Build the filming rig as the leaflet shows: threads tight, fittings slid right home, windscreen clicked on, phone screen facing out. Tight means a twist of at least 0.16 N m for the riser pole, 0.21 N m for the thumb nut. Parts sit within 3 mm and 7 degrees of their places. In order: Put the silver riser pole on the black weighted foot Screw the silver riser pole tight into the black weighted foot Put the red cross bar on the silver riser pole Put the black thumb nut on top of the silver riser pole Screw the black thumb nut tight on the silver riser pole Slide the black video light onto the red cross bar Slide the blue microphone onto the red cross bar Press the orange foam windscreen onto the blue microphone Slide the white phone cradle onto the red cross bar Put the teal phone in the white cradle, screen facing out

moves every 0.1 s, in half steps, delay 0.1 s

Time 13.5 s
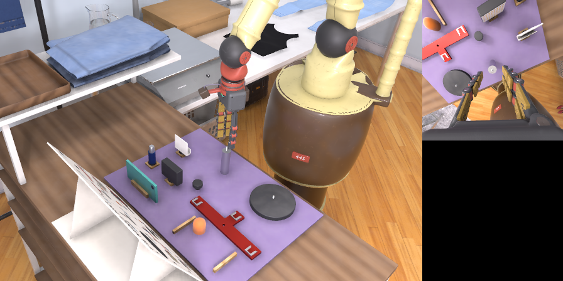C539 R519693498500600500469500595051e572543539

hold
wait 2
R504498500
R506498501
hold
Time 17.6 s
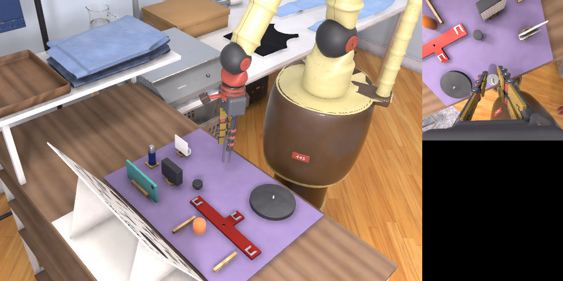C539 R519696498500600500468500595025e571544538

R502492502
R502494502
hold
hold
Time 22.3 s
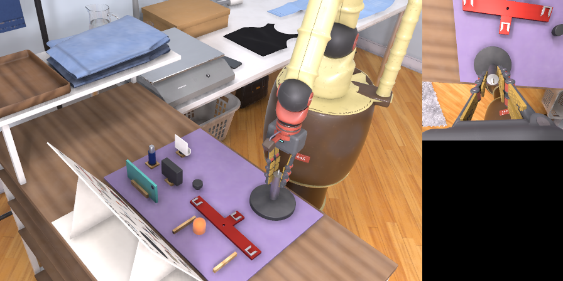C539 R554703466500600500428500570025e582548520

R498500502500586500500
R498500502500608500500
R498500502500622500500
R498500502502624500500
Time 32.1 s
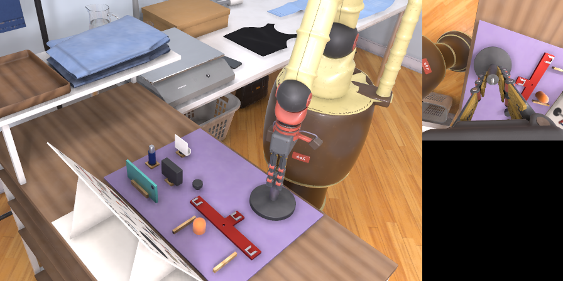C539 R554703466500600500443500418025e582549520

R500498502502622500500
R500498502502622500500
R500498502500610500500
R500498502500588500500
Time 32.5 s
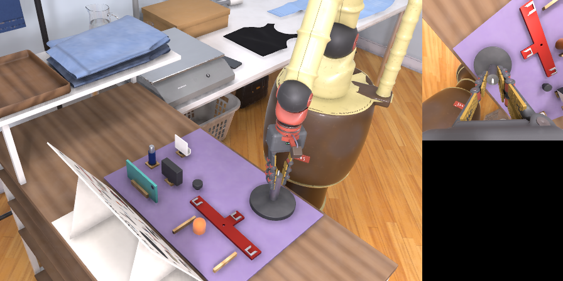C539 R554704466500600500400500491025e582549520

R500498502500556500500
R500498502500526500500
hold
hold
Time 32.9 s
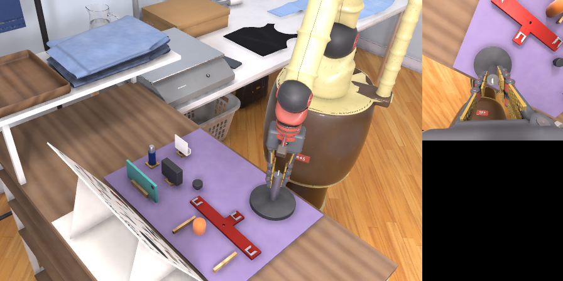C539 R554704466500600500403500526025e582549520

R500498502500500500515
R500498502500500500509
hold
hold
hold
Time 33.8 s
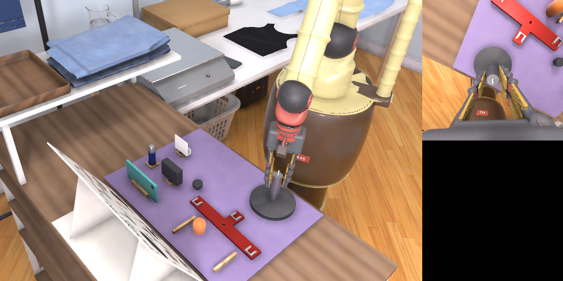C539 R554704466500600500403500523034e582549520

R498496502500416498500
R500496502500392498500
R500498502498380500500
R500498504498378500500
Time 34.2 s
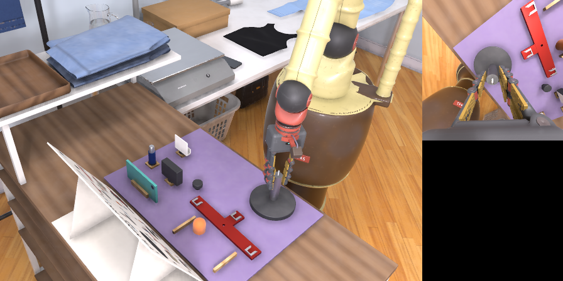C539 R554703466500600500405500469034e582549520

R500498504500378500500
R500496502500378500500
R500496502500378498500
R500496502500378498500
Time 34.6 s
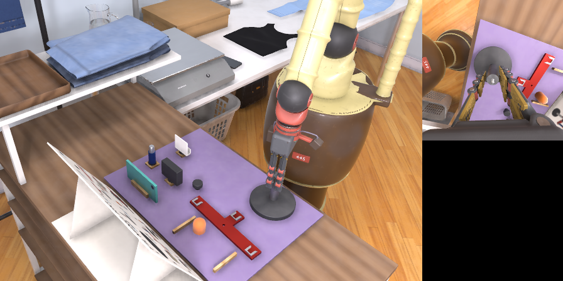C539 R554703466500600500475500403034e582549520

R500498502500378500500
R500498502500378500500
R500498504500378500500
R498496502500378500500
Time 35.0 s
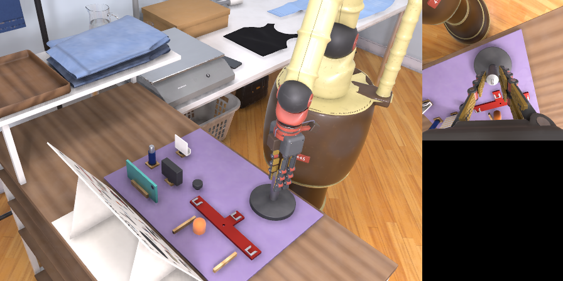C539 R554703466500600501551501414034e582549520

R500496502500378498500
R500498502500378498500
R500498504498378500500
R500498504498378500500
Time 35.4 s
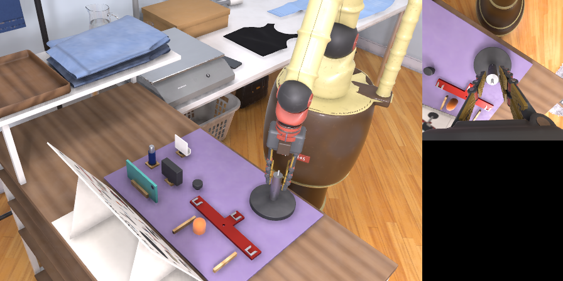C539 R554703466500600501599500486034e582549520

R500496502500378500500
R498496502500378500500
R498496502500378500500
R500498502500378500500
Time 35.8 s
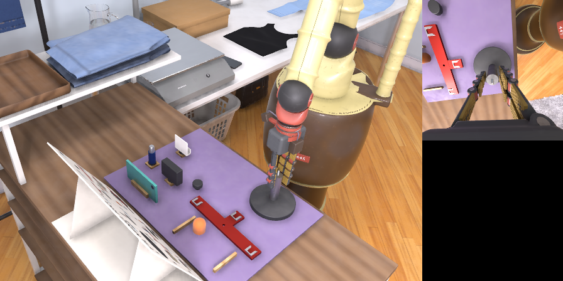C539 R554703466500600500565500576034e582549520

R500498502500378500500
R500498502498378498500
R500496502498378498500
R500496502500382500500
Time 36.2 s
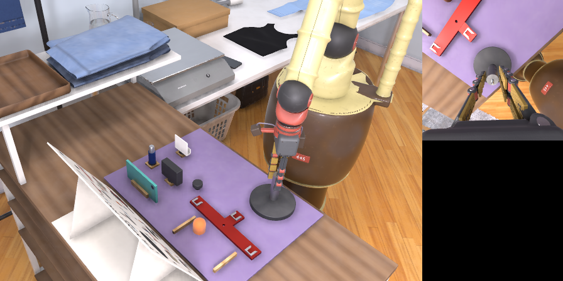C539 R554704466500600500493500600034e582549520

R500496502500400500500
R500498502500426500482e495498489
R500498504498460500500
hold
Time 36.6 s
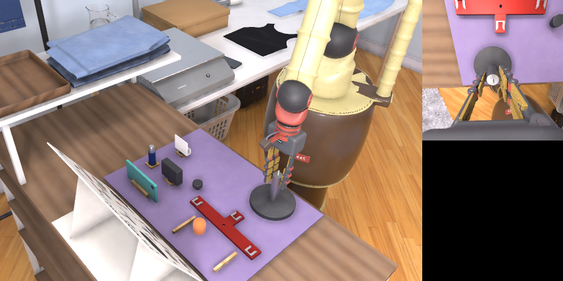C539 R554703466500600500426500567034e581548520

hold
R500496502500500500500
hold
hold
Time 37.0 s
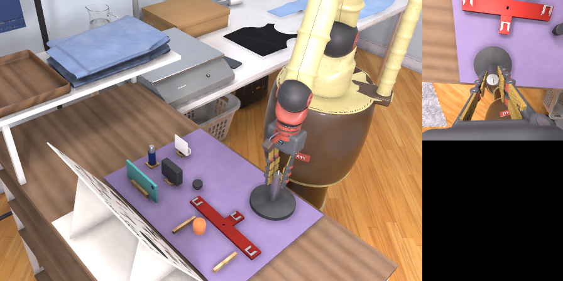C539 R554704466500600500424500565026e581548520

hold
hold
hold
R498496502500504500500
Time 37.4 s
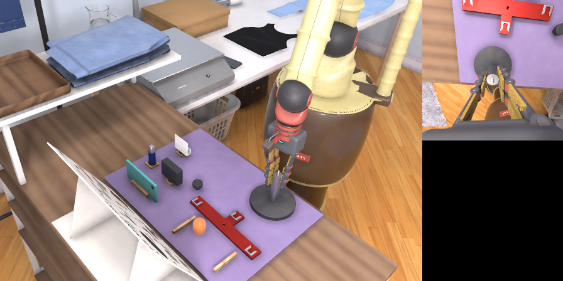C539 R554704466500600500424500565025e581548520

R498498502500526500500
R498498502500554500500
R498498502500586500500
R498498502500608500500
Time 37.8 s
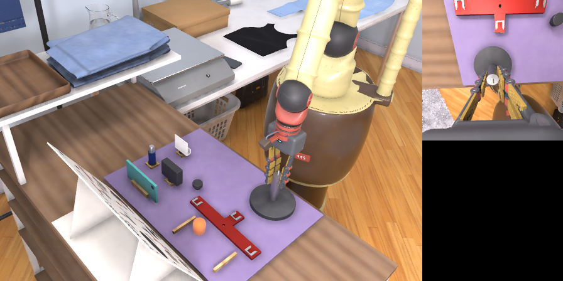C539 R554704466500600500438500579025e581548520

R498498502500620500500
R498498502502622500500
R498498504502624500500
R498498504502624500500
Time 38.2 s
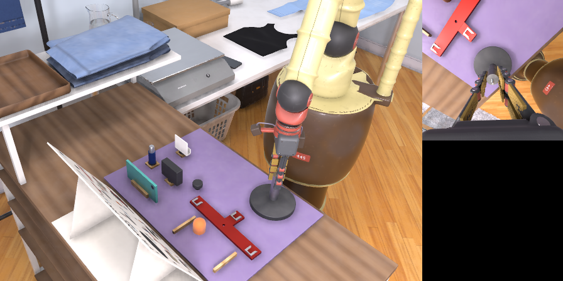C539 R554704466500600499527501596025e581548520

R500498504502622500500
R500498504502622500500
R500498504502624500500
R500498504500622500500
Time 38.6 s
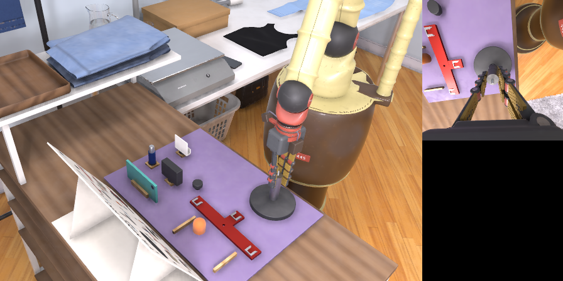C539 R554704466500600500587501549025e581548520

R500498504500622500500
R500498504500622500500
R500498504500622500500
R500498504500622500500
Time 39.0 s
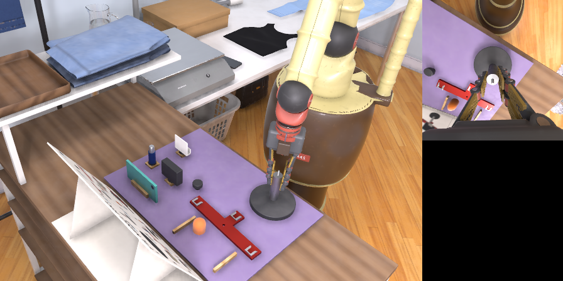C539 R554704466500600500593500463025e581548519

R500498504500622500500
R502498504500624500500
R502498504500624500500
R502498502500622500500
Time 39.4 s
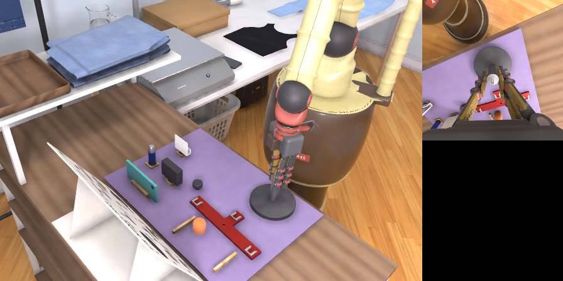C539 R554704466500600500529500404025e581549520

R502498502500622500500
R500498502500622500500
R500498502500622500500
R500498502500622500500
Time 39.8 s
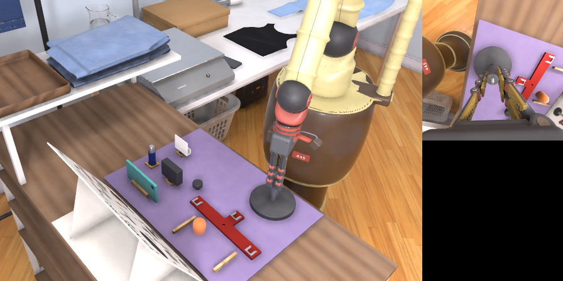C539 R554704466500600500443500418025e581549520

R500498502500622500500
R500498502500618500500
R500498502500598500500
R500498502500572500500
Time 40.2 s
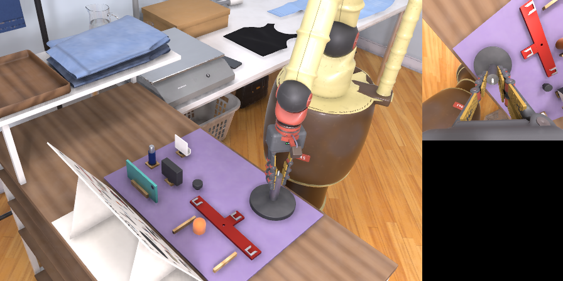C539 R554704466500600500400500492025e581548520

R500498502500540500500
hold
R500498502500502500500
hold
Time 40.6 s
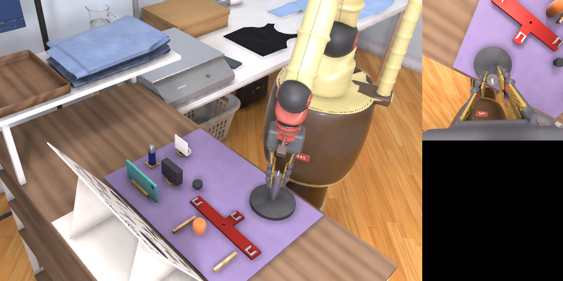C539 R554704466500600499403500526025e581548520

R500498502500500500514
R500498502500500500509
hold
hold
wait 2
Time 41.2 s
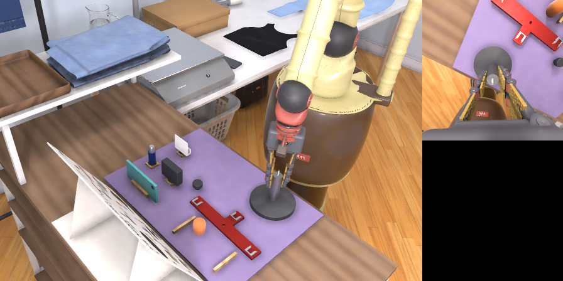C539 R554704466500600500403500526034e581549520

R500496502500496500500
R500496502500474500500
R498496502500448500500
R498496504500416500500
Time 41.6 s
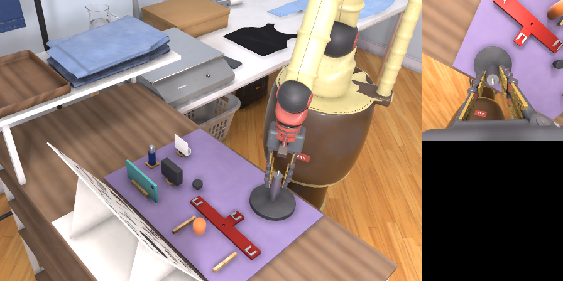C539 R554704466500600500402500518034e581549520

R500498504500392498500
R500498502500380498500
R500498502500378500500
R500496502500378500500
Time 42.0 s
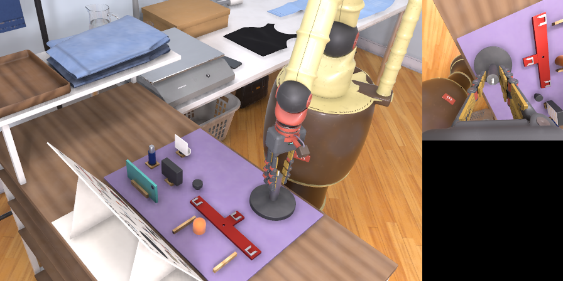C539 R554704466500600500414501449034e581549519

R500496504500378500500
R500496502498378498500
R500498502500378498500
R498498502500378500500
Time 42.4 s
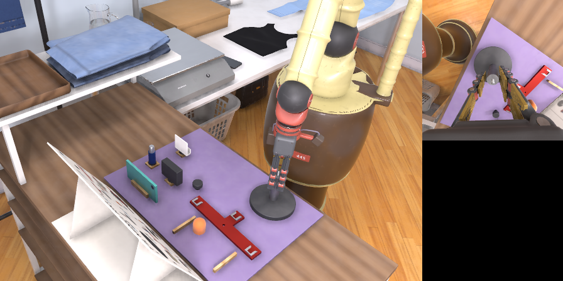C539 R554704466500600500497500400034e581549519

R500498502500378500500
R500496502500378500500
R500496504500378500500
R500498502498378498500
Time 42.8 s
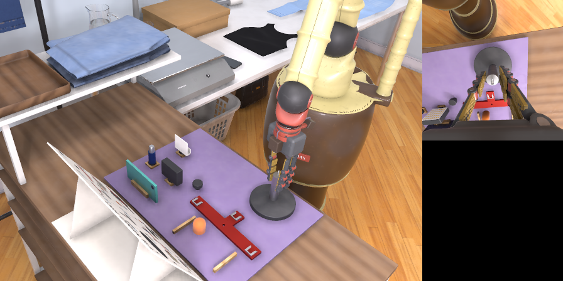C539 R554704466499600501576501435034e582549519

R500498502500378498500
R498498502500378500500
R500496502500378500500
R500496504500378500500
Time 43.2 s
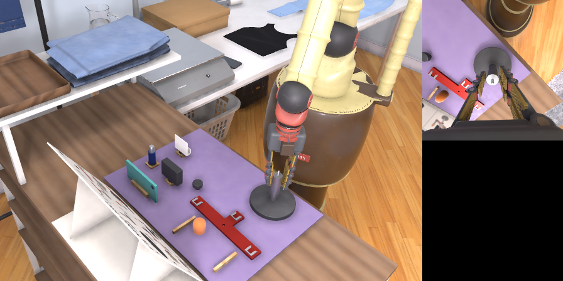C539 R554704466500600500598500519034e581549519

R500496502498378500500
R500498502498378500500
R500498504500378500500
R500498504500378500500
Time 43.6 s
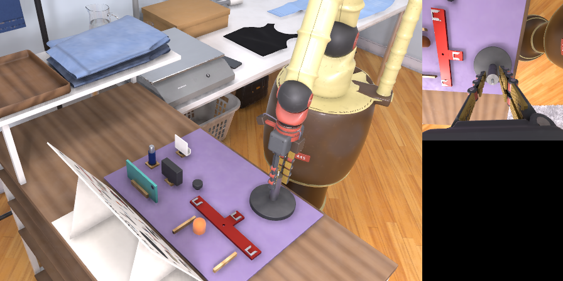C539 R554704466499600500547501588034e582548520

R500496502500378498500
R500496502500378500500
R500498502500382500500
R500498502500402500500
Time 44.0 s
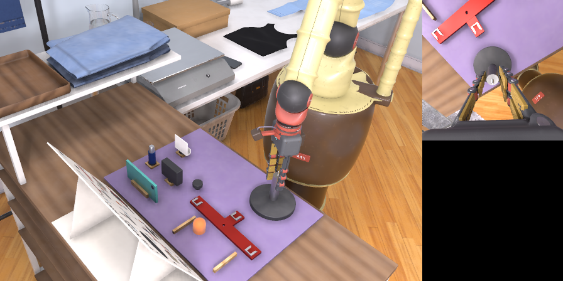C539 R554704466500600500471500596034e581548520

R500496502500426500482
R500496502498458500500
hold
hold
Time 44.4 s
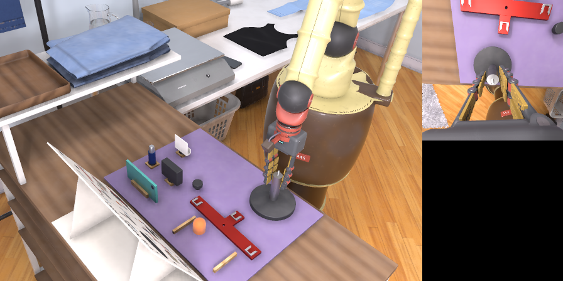C539 R554704466500600499424500565034e582548520

hold
hold
hold
hold
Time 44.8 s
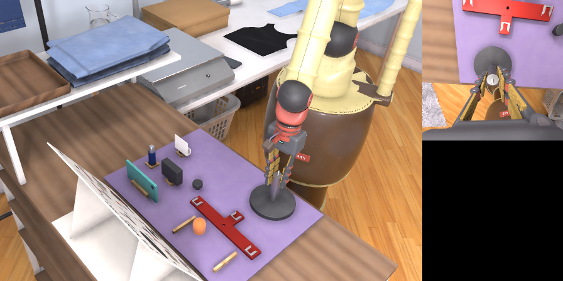C539 R554704466500600499424500565026e581548520

hold
hold
R498498502500504500500
R498498502500526500500
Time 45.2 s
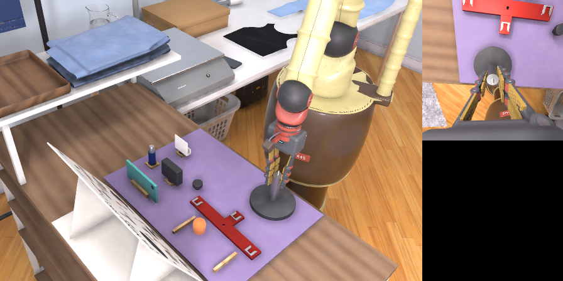C539 R554704466500600499424500565025e581548520

R500498502500554500500
R500498502500586500500
R498498502500608500500
R498498502500620500500
